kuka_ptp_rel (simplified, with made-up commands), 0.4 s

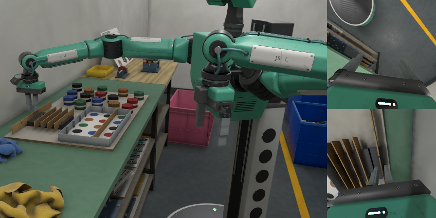R joints 90 26 -103 40 -80 82 -50, 802 -342 72, 0 0 -100, 89 -46 0, 17. L joints 32 108 -16 126 113 -94 30, 356 467 268, 0 0 -100, 0 100 0, 110. Torso joints 572. Base. Camera 726 1153 594, -32 -89 -34, -95 32 5

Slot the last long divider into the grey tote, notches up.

R: PTP_REL {A1 -1.44, A2 -0.06, A3 -0.11, A4 0.06, A5 -0.55, A6 -1.89, A7 0.22}
L: PTP_REL {A1 0.07, A2 0.03, A3 -0.08, A4 0.01, A5 0.01, A6 0.03, A7 -0.03}
